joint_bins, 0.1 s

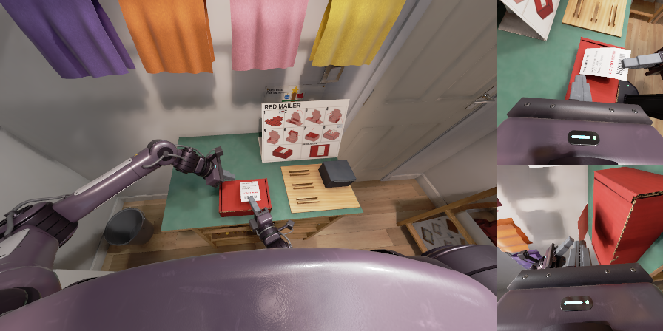R joints -28 26 -47 108 34 11 99, 372 -37 973, 93 33 -13, -14 0 -99, 0. L joints 44 43 -62 99 -56 -6 45, 468 34 997, 10 -63 -77, -99 -16 0, 0. Torso joints 888. Base. Head -5 56. Camera 125 -6 1587, 56 -5 -83, -9 -100 0

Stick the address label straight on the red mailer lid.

128 128 128 128 128 128 128 0 128 128 128 128 128 128 128 1 128 128 128 128 128 128
